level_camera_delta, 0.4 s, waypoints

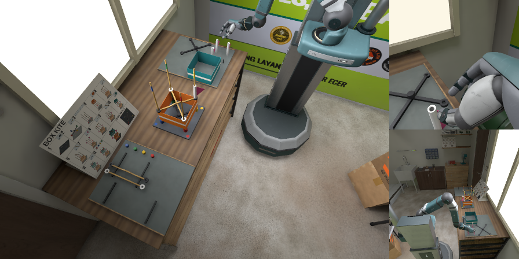R 140 946 1173, -68 71 -20, -29 0 96, 14, tips 15 27 124, 15 67 125, 6 44 74. Base. Camera 1076, -3 88 48, 100 3 0

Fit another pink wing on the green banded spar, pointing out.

R472534487500495500499t500500500i500500500m500500500 B500500500
